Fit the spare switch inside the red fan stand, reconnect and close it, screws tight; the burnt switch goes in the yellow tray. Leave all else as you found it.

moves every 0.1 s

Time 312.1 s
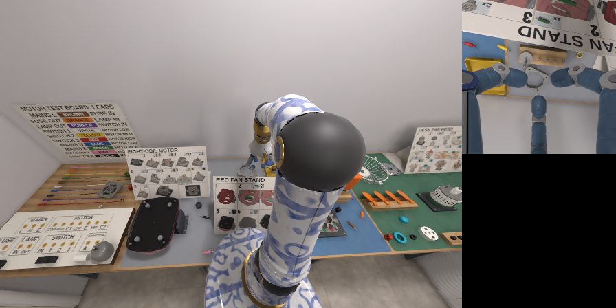C545 R528626361500600500406500535030t500477633i520512633m480511632e525531285 E485545

Rt500482512i516509512m484509513
Rt500460516i535520516m465520516
Rt500449510i543525511m457525511
Rt500460502i537521502m463521502
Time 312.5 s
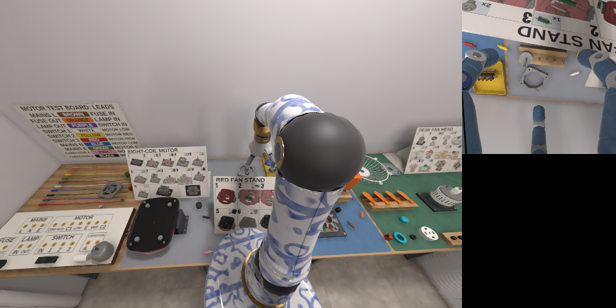C545 R528626361500600500406500535116t500433649i557533650m443533650e525531285 E485545

Rt500477497
hold
hold
R507500500500499500500t500501500i500500499m500500499
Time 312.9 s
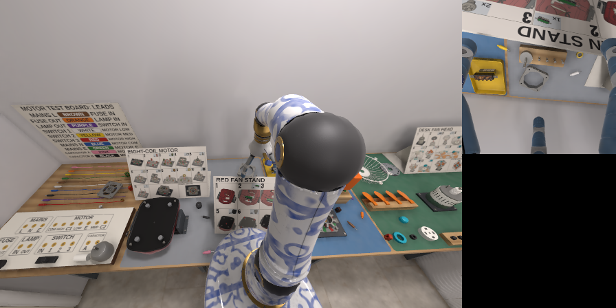C545 R528626361500600500406500535142t500418646i571541647m429540647e525531285 E485545

R516500500500498500500t500511500i494497500m506497500
R530500500500496500500t500514500i490494500m510494500
R542500501500493500500t500512500i490494500m510494500
R550500501500492500500t500507500i490495500m509495500
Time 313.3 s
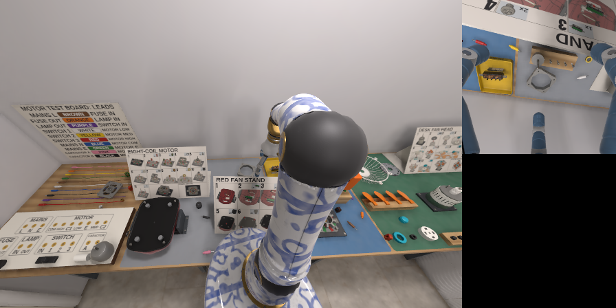C545 R542626361500600500404500527121t500432647i560535647m440534647e527532287 E485545

R553501501500492500500t500505500i490495500m509495500
R553501500500492499500t500504500i490494500m510495500
R553501500500492499500t500505500i490494500m510495500
R553500501500493499500t500506500i490494500m510495500
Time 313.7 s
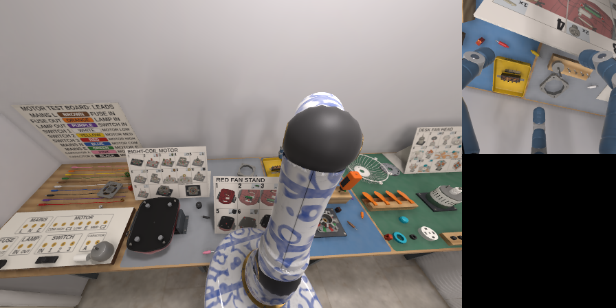C545 R566627361499600500401499515101t500438647i549528647m451529647e530533293 E485545

R554500501501493499500t500507500i490494500m510494500
R553500501501492499500t500508500i490494500m510494500
R553500501500492499500t500508500i496498500m504497500
R554501501500492499500t500509500i496498500m504497500
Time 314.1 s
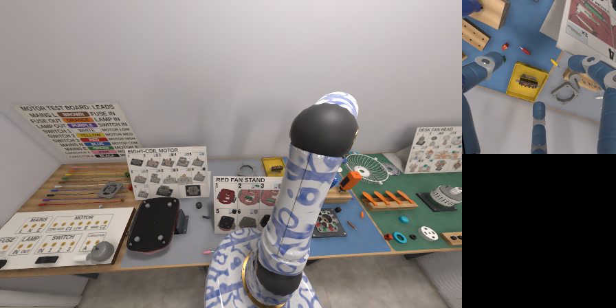C545 R589627362499600500400499504080t500448647i539523647m460523647e537537302 E485545

R553501501500492499500t500508500m503498500
R553501500500492499500t500504500
R552503501501492499500t500505500
R553506501501492499500i496497499m504498499
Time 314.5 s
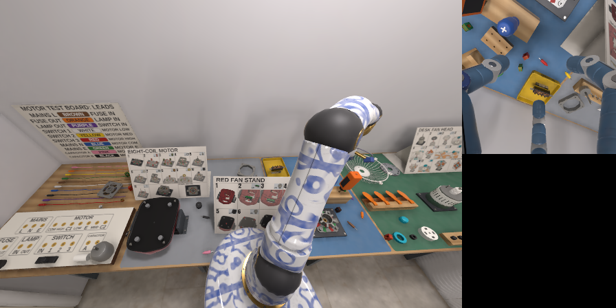C545 R612628362499600500400499491072t500455647i538522647m462521647e548544311 E485545

R553509501501492499500t500509498i488493497m512493497
R552510501500492499500t500502500i498498500m502499500
R551510501500492499500i503502500m497502500
R550510501501493499500t500497501i507504501m493504501e537533511
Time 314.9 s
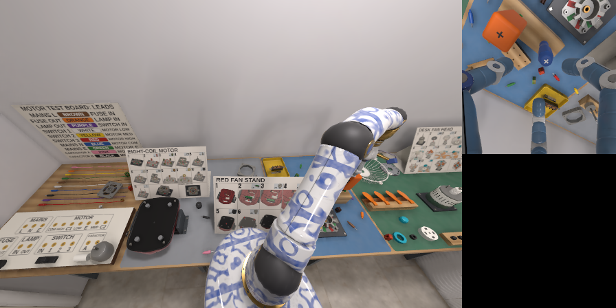C545 R634633362499600499402499479065t500458647i534520646m466520646e565556318 E485545

R546509501501494499500
R534507502501495499500
R521505502501497499500
R510502501
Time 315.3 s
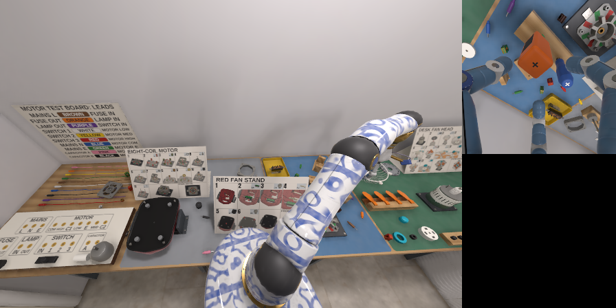C545 R647636362499600500404499473070t500457647i537521646m463521646e577568320 E485545

R503500500500499499500
hold
hold
R500505501t500502500i498499500m502499500
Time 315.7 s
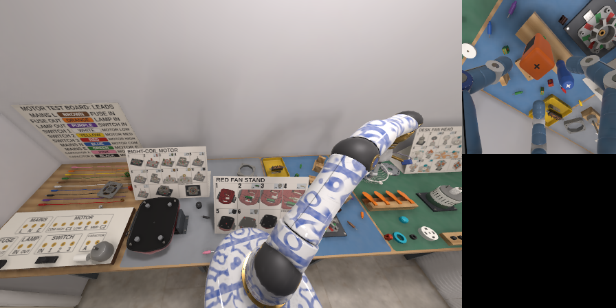C545 R648636362500600500404500472070t500457647i537521646m463521646e578569320 E485545

R501513501t500505499i494497499m506497499
R501526502t500502500i498499500m502499500
R501539502
R501549501
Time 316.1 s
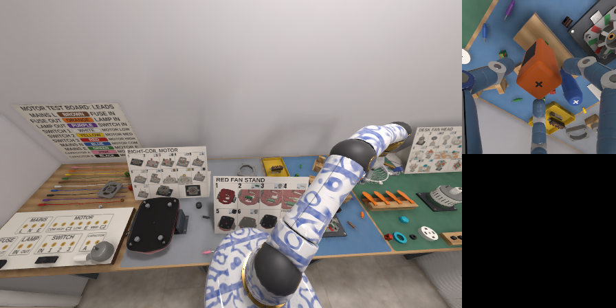C545 R648649363500600500404500472064t500460647i535520646m466520646e579572322 E485545

R501551500t500499500
R500543500
R500532500
R500520500
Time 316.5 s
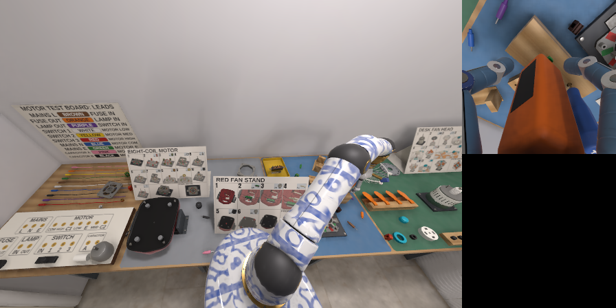C545 R648665363500600500404500472065t500459647i535520646m465520646e581577324 E485545

R500510500
R500504500
hold
hold
Rt500503500i498499500m502499500
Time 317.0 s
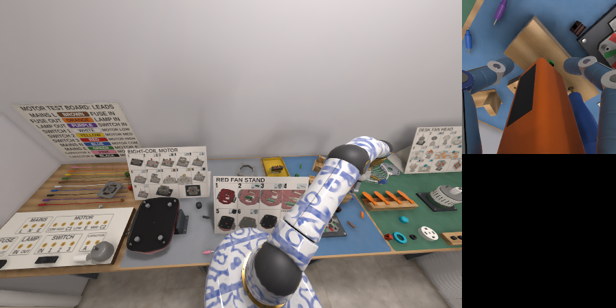C545 R648668363500600500404500472065t500459647i535520646m465520646e581578324 E485545

Rt500505500i496498500m504498500
hold
Rt500505500i496498500m504498500
Rt500505500i496498500m504498500
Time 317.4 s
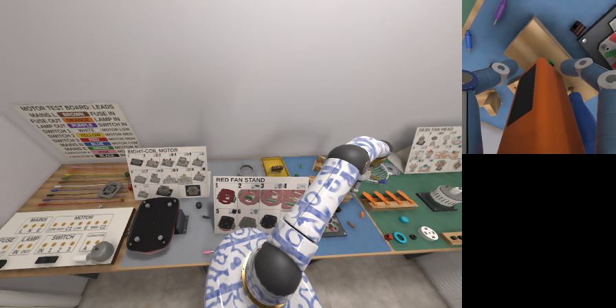C545 R648668363500600500404500472056t500464647i531518646m469518646e581578324 E485545

Rt500505500i497498500m504498500
Rt500505500i497498500m499500500
Rt500505500i497498500
Rt500505500i497498500
